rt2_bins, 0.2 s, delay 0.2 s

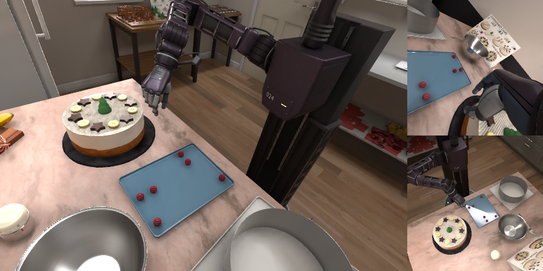R 495 -117 160, 3 1 -100, 82 57 3, 17, tips 13 19 104, 13 60 105, 5 36 62, -8 34 56, -18 33 50. Base. Camera 705 366 527, -47 -59 -66, -83 54 11

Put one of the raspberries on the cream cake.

0 117 155 98 128 128 137 200 128 128 128 128 128 128 128 128 128 128 128 128 128 128 128 128 128 128
